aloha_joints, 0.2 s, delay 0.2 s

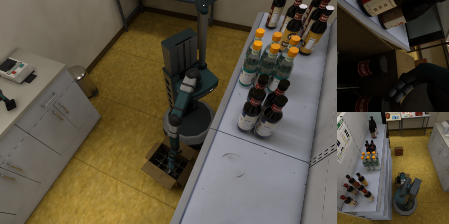R joints 58 106 70 -44 -40, 330 -460 266, -18 -45 -87, 88 -46 6, 43, tips 15 18 124, 21 76 125, 4 76 125. Torso joints 444. Base. Camera 900 -599 2104, -49 21 -85, 53 84 -10
[1.021, 1.847, 1.216, -0.769, -0.695, 0.45, 0.015, 0.018, 0.124, 0.021, 0.076, 0.125, 0.004, 0.076, 0.125, 0.444, 0.000, 0.000, 0.000]

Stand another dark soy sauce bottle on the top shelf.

[1.020, 1.904, 1.139, -0.755, -0.694, 0.45, 0.015, 0.017, 0.124, 0.021, 0.075, 0.125, 0.004, 0.076, 0.125, 0.444, 0.000, 0.000, 0.000]
